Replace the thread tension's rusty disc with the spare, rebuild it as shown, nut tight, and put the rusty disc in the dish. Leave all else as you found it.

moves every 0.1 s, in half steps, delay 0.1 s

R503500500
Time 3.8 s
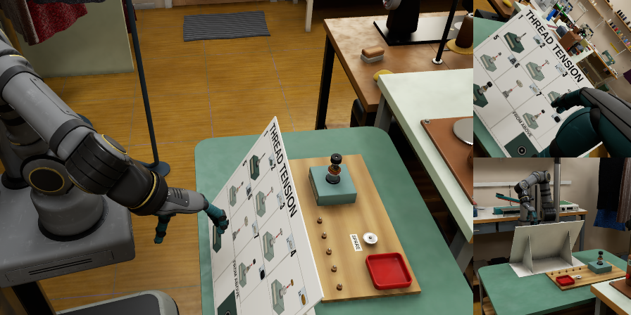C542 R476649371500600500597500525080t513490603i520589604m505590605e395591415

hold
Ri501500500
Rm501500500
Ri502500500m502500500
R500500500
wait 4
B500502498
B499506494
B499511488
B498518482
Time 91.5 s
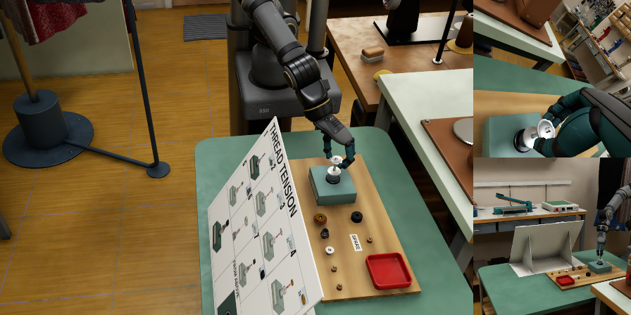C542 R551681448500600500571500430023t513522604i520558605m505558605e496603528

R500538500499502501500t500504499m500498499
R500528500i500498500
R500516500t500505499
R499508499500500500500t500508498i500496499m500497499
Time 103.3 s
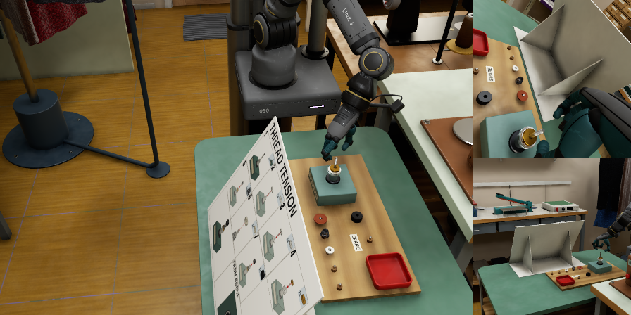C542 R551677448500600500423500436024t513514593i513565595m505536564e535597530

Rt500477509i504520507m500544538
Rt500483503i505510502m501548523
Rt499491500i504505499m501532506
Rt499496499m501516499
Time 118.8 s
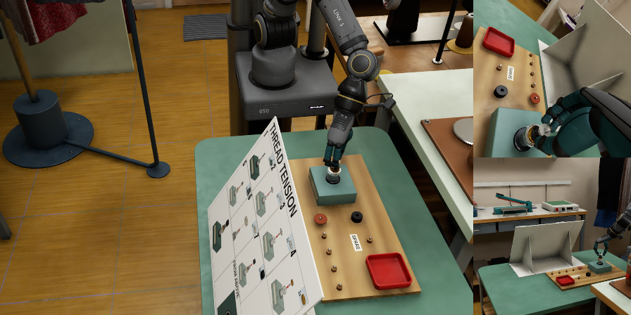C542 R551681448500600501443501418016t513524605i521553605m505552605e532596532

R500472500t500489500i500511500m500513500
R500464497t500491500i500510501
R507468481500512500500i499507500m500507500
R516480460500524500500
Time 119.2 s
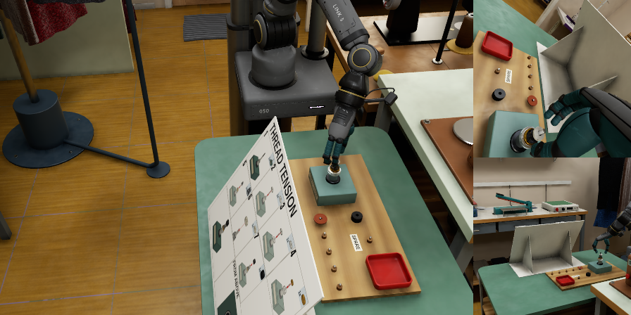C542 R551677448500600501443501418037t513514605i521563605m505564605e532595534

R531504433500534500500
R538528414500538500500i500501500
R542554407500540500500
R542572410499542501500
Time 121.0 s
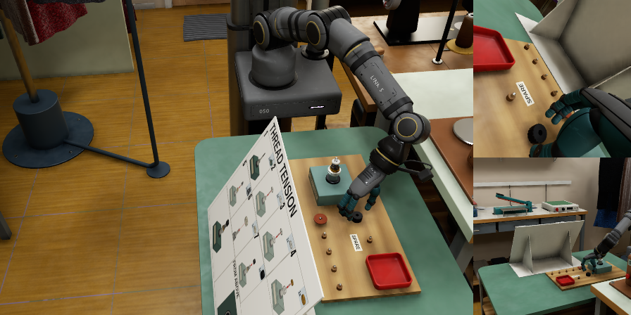C542 R562698425500600500410500457040t513513605i520566605m505566605e549628505

R499526499t500504500i500496500m500496500
R499520499t500506499i500498500
Rt500502500i500499500m500498500
Rt500504500i500496500m500495500
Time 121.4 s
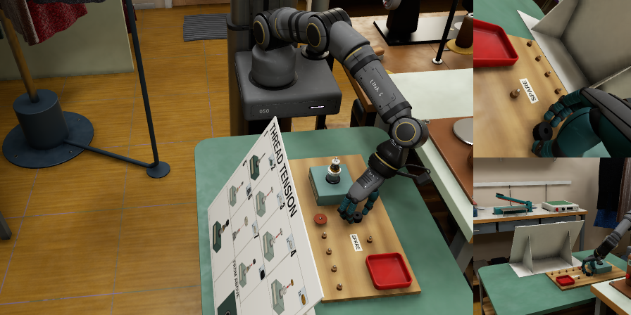C542 R562702425500600500410500457029t513518605i520561605m505561605e549630504

Rt500503500
R499500501t500504500i500496500m500496500
Rt500503499i500499500m500499499
Rt501509498i500497500m500496499
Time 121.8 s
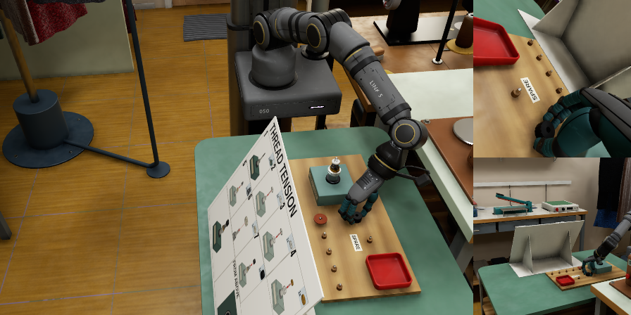C542 R562702425500600500410500457022t513522605i520557605m505556605e549630504

Rt501515496i499494499m500493498
Ri499493498m500493498
R497490500t501514496i499492498m500491497
R497480500t501514496
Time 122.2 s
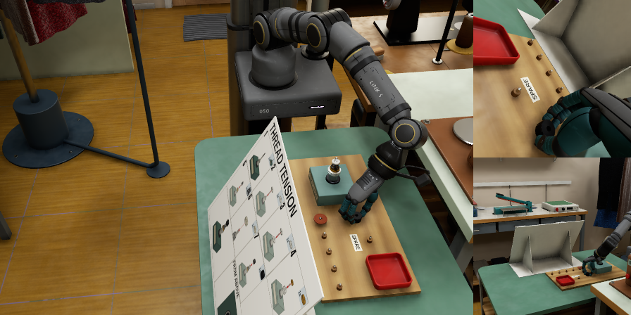C542 R562702425500600500410500457018t513525604i520556605m505555605e549630504

R499464499e490486502
R500452500500494500500t500513496i499494498m500493497
R499444501500458500500t500511497i499495499m500494498
R494440506500416500500t500509498i499496499m500495499
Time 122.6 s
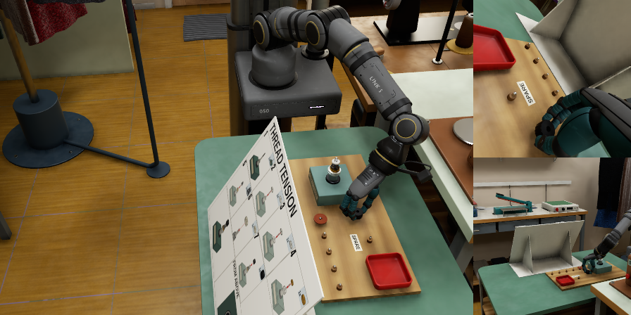C542 R562698425500600500410500456017t513525604i520555605m506555605e548628505

R489432517500382500500m499496499
R485426530500364500500t500507498i499497499
R480424547500360500500t500506498m500496498
R475428559499360499500t500504499i500498500m500497499
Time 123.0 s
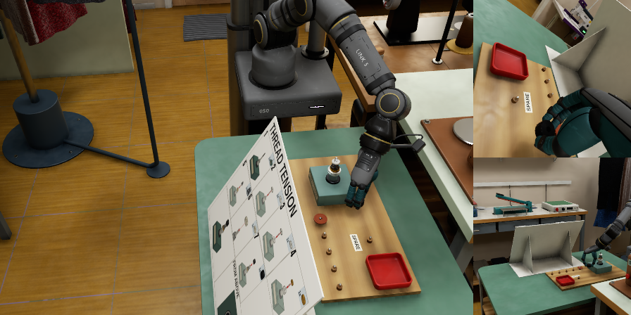C542 R561688426500600500444500417018t513524604i520555605m505555606e539610513

R472438564499368499500t500505499
R470446563499378499500t501509498i500496499m500495498
R470456560497382500500t501510498e369486541
R470466557499382499500t501509498
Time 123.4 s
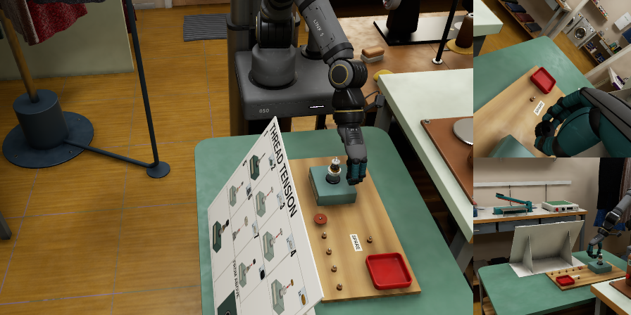C542 R557679436500600502513502401018t513524604i520555606m505555605e522598526

R472470556497378497500t500508498
R476476546498370496500t500507498m500496499
R480482536498370493500i499497499
R485490522498400493500
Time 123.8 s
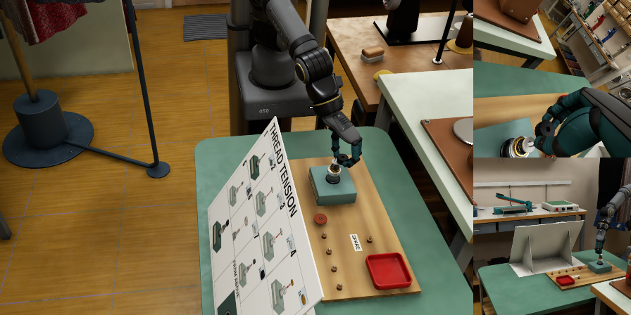C542 R553675446497600501570502429018t513524604i520555605m505555605e501601528

hold
R494496503501474496500
Rt501509498i499496499m500495498
hold
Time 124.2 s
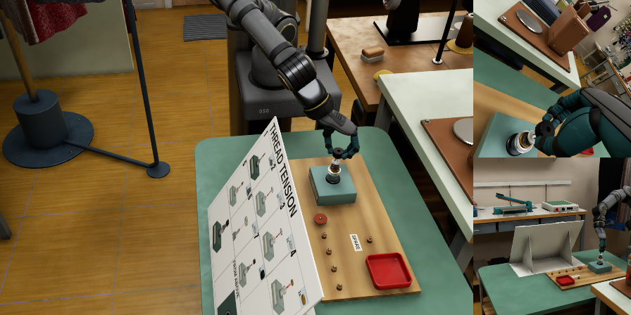C542 R551674448500600499593500464018t513524604i520555605m505555605e489611522

Rt501510498
hold
R499504499501500499500
R496510499t500508498
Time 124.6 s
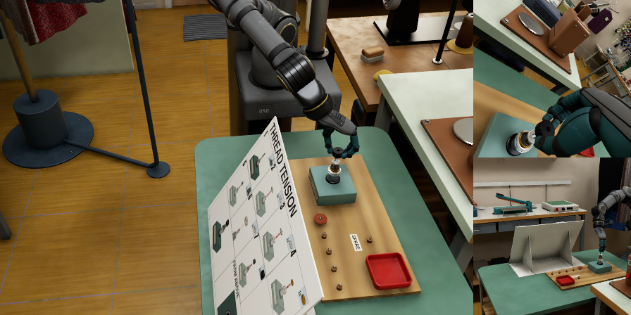C542 R551674448500600500594500465018t513524605i520555605m506555605e489612522

R496518499t500506499i500497500m500496499
R497524500t500505499i500498500m500497499
R499520499t500504499
R500512500501508501500t500504499m500498499
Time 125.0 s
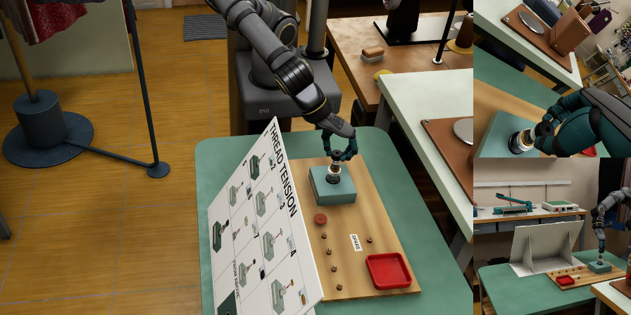C542 R551676448501600500594499465019t513524605i520555606m506555605e488613521

R500506500501546501500t500503499i500499499
R500502500501588501500
R499504501501620501500m500498500
R499506501501634501500t501507499i499498500m500497500
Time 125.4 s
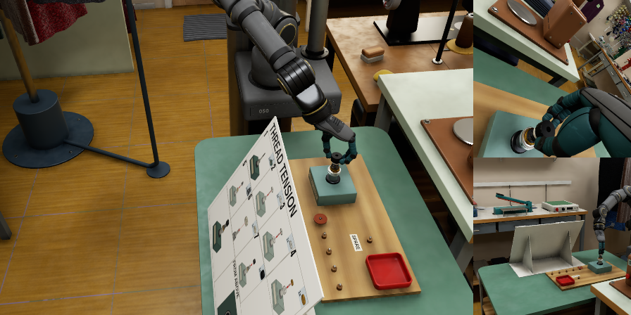C542 R551678448500600501586501449019t512523605i520555605m506555605e491608524

R499504501499630501500t502511497i499496499m499494498
R497496500497620500500t503514496i499494499m499491497
R497488500494612500500t502511497m500492497
R499484499494616500500t501507498i499495499m500494498
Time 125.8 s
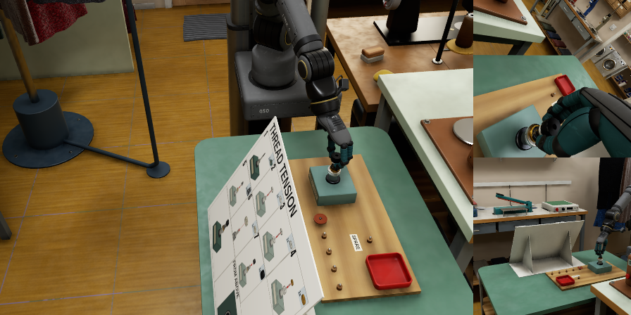C542 R551680449499600504534504406016t513526604i520555605m505554605e515594535

R498484496494622500500t500505499i499496499m500495498
R498484496494632503500t500503499i499497499m500496498
R497486494494642506500t500502500m500496498
R498488496494648506500t500501500i500498499m500496498e545540424
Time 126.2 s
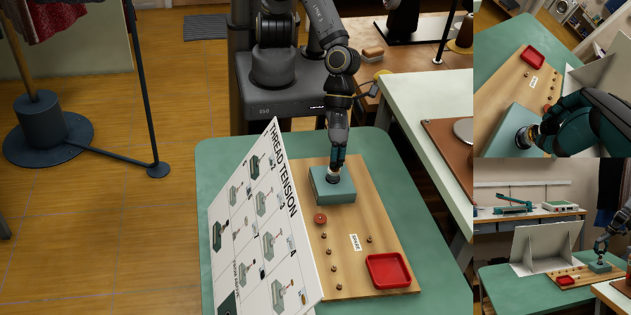C542 R551680449502600504472504404017t513526604i520556605m505555606e526594535

R499490499497650506500m500497498
R500494500499652504500i500499500
R500498500502652504500t501504499m500498499
R500498500502652504500t502506499
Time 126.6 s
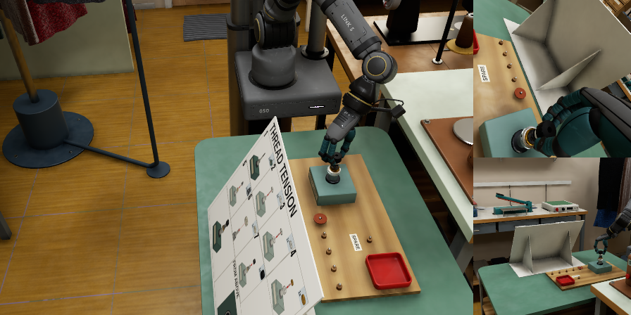C542 R551678448502600501411502454020t512522605i520555605m505555605e533601523

R501500501503650503500i500498500
R501500501503626503500m500497499
R500500503503590503500
R500500503503556503500t501504499i499499499
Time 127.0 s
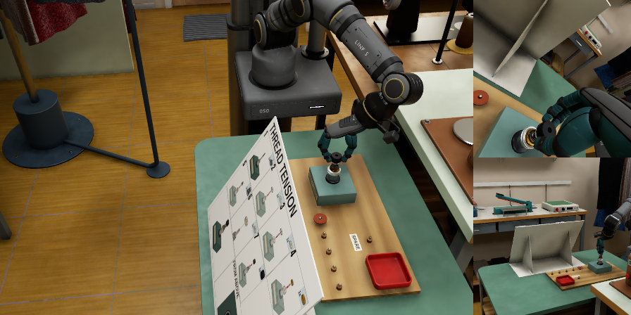C542 R551678448501600500403501523020t513523605i520555605m506556605e540615510

R500500503501538501500t501503499
R500500500501530499500m499497499
R500500500501526499500t500504499i500499500
R500500500501526499500t500507499i500497500m500495499
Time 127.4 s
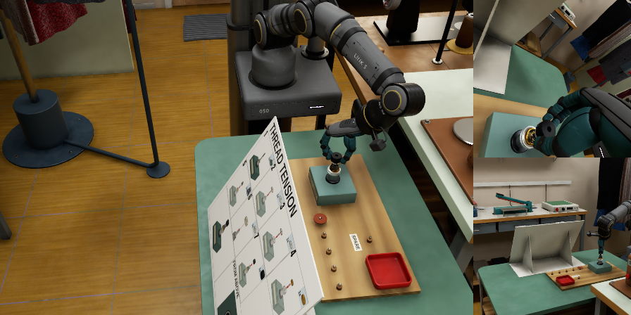C542 R551678448500600500417500556020t514523605i520556605m506556605e541621506

R500500500500526500500t500510497i500495499m500494498
R499500499500526500500t500511497m500494498
R497500500500524500500t500508498i499496499m500495498
R496506504504526501500t501506498i499497499m500496498e520522497
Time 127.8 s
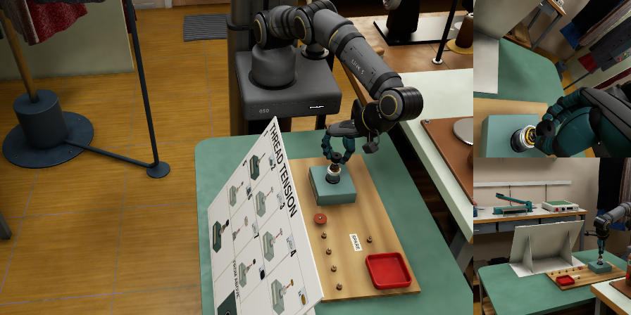C542 R551678448500600500426500567018t513524604i521555605m505555605e541625504

R497504503501526501500t501505499i499498500m500496499e541520506
R499500501500518500500
Rt501511497i500498499
R499496499t501513497i499496499m500496499e513504507
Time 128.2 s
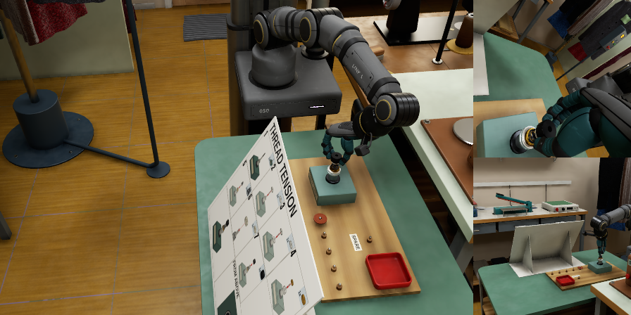C542 R551679448500600501435499576019t513522605i520555605m505553605e545628503

Rt501510498i499497499m500497499
hold
Rt501508498i500497499
Rt501506499i500498500m500497499
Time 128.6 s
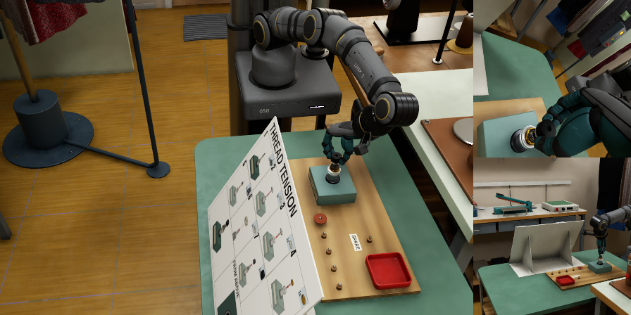C542 R551678448500600501436500577018t513523605i520555605m506554605e547628504

Rt501504499i500499500m500498499
R499500501497500500500t500502500m500499500
R500500500497496500500t500500499i499500500m500501500
R497498500499488501500t500499500i500501500m500501500
R499496499499476501500t500499500i500502500m500502500
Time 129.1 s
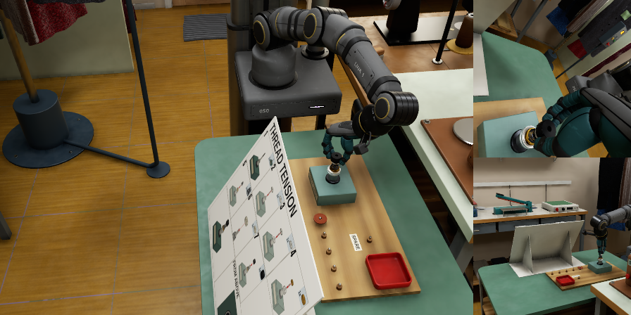C542 R551678448500600500436500577020t513522605i520555606m506555606e547627505

R497496500500440500500t500498500i500503500m500503500
R497496500500402500500t500496500i500505500m500506500
R499498501500370500500i500503500
R499498501500354500500t500498500m500503500
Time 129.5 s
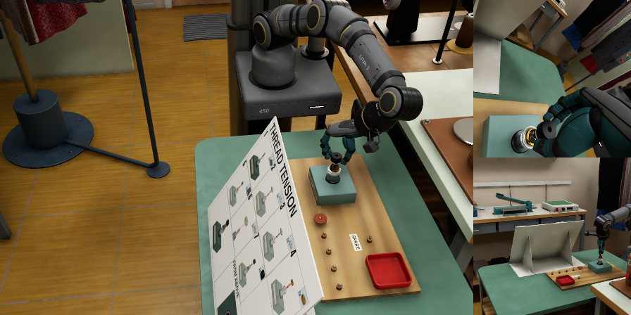C542 R551678448500600500419500558026t512520605i520559606m506558606e549622509

R499498501499346501500
R499498501499344501500
R500498503499344501500m500499500
R501498501500344500500
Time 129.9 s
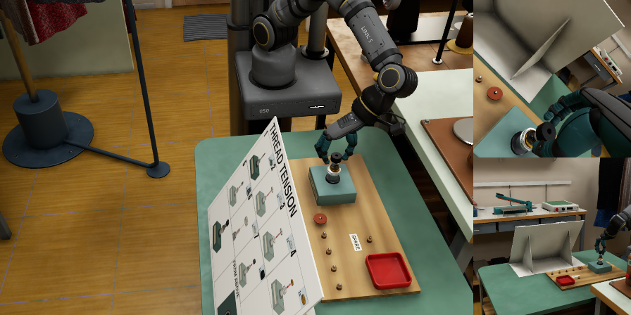C542 R550678448500600500401500483030t512518605i520560606m506561606e547606524

R503498503500344500500
R501498501500346500500
R500498503500360500500
R499498501497378500500
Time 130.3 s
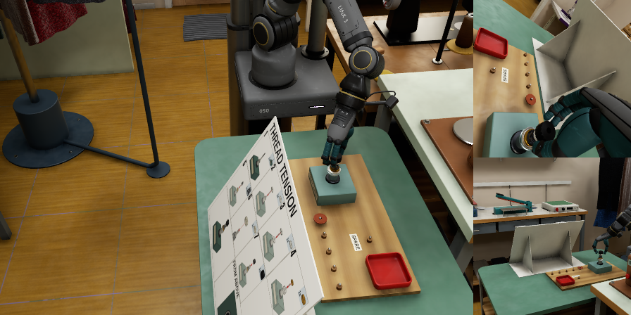C542 R551678448500600501446501416030t512518605i520560606m506560606e536595536

R499498499496392499500e438488513
R497496497496402499500
R496496496497408497500
R496494496497412497500
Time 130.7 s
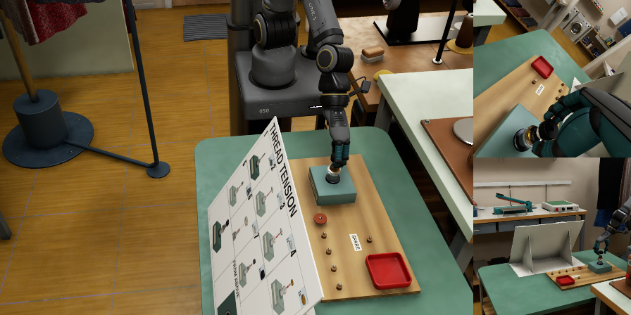C542 R551679449499600501507501400030t512518605i520560606m506560606e527593539

R497496494497410497500e426514468
R500494494497392497500
R500492494498382496500
R500490494498406493500
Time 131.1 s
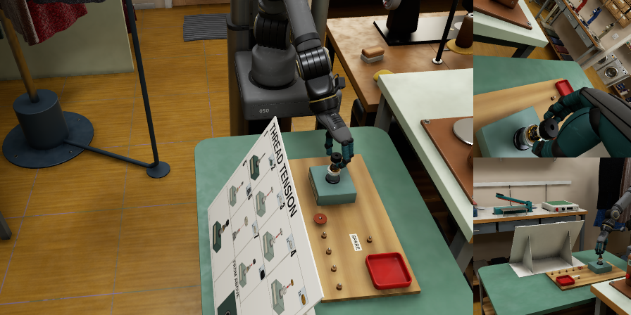C542 R551679449497600501554502416030t512518605i520560606m506560606e517594535

hold
hold
hold
hold
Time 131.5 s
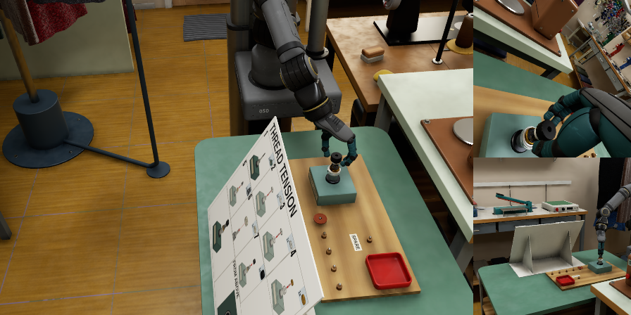C542 R551678448500600500582500443030t512518605i520560606m506560606e507598529

R499498499500500500500
Rt500504500i500496500m500496500
R500498497500502500500t500506500i500494500m500494500
R500498497500504500500i500494500m500494500
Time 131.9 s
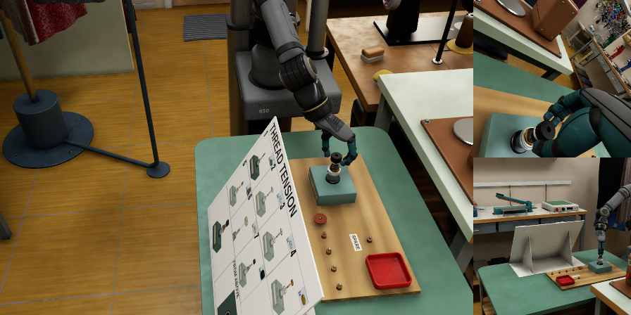C542 R551678448500600500583500444026t512520605i520558606m506558606e507599529

R500500497500508500500t500505500i500494500m500494500
R500500500500512500500t500500499i500499500m500494500
R500500500500520500500t501505499i500497499m500497499
R500500500500534500500t501512497i499495498m499495497
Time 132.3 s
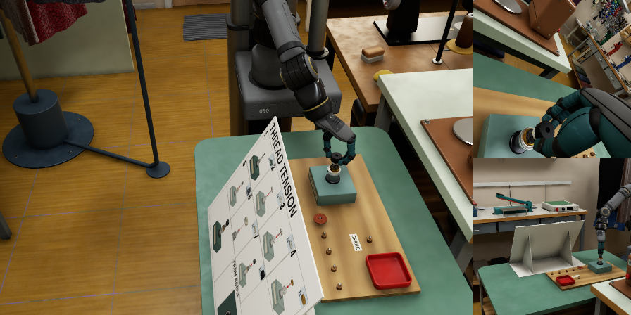C542 R551678448500600500581500441020t512521605i520555606m506554606e508598529

R499502501501560501500t502518495i499492497m499493496
R497502500501586501500
R497500500501600501500t502517495i499491498m500492497
R499498501499600499500
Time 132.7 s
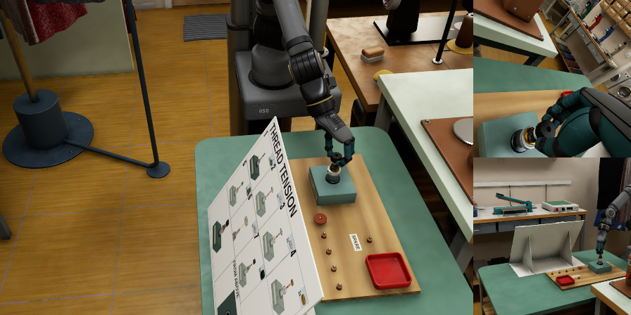C542 R551678448499600501557501418017t512524604i521554605m505553605e514595533

R500498500499596499500t503516495
R500498500499594499500
R500500500497600500500
R499498499496610502500
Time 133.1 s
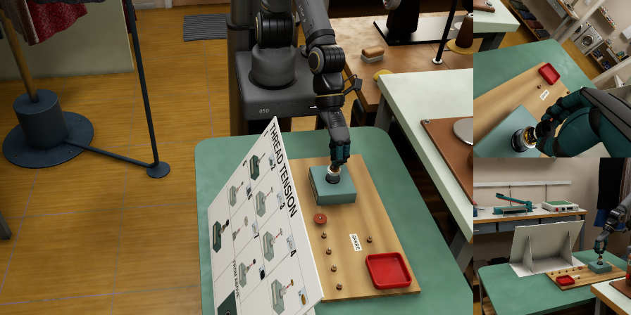C542 R551678448500600502515502401017t511524604i521554606m505553605e525593538

R499498499497624503500
R497498497497636503500t504515495i497490496
R499498499497646503500e575540442
R499500499499650504500
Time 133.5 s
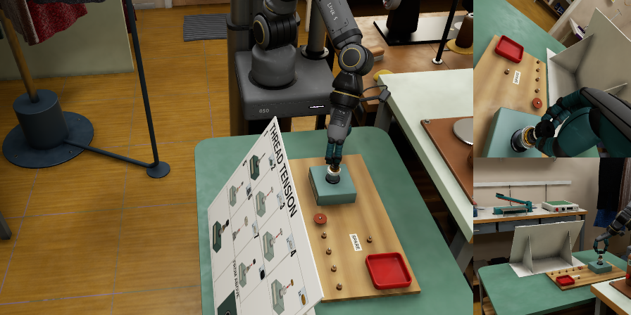C542 R551678448502600501446502416017t512523604i520553605m505553605e532594536

R500498500499652504500
R500500500502652504500t504518495i499492498m500494497
R500500500502652504500
R500500500501652501500
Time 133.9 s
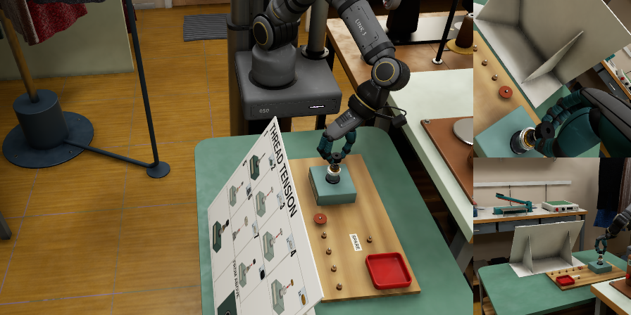C542 R551678448501600500402501482018t511522604i520553605m505552605e544603525

R500500500501652501500
R500500500501652501500
R500500500503622500500
R497500500503578500500
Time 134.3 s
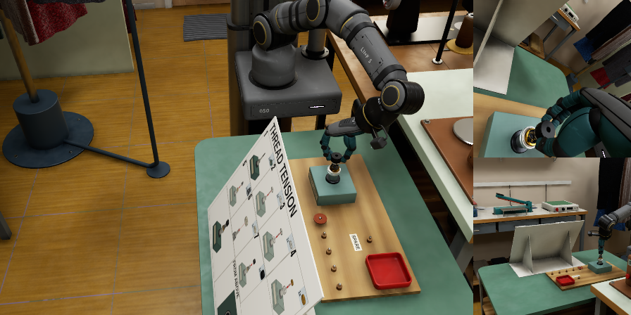C542 R551678448500600499420501560017t511523604i520553606m506553605e548619510

R497500500503538500500
hold
hold
Rt506517495i498490497m499492497
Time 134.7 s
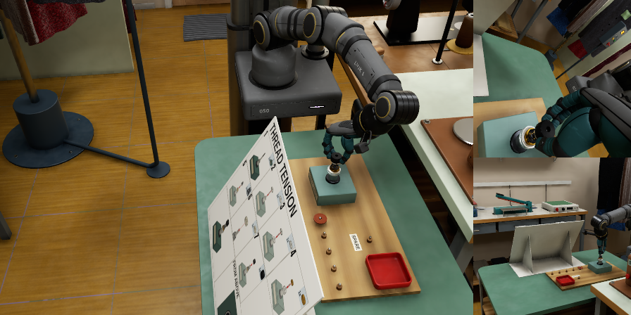C542 R551678448500600500436500577017t512523604i521554606m506553605e547627505

Rt505516495i498491497
Rt502508498i499496499m500496499
R499500499501496499500t499500500i501500500m501501500
R497498497501490499500t499499500i500501500m501502500
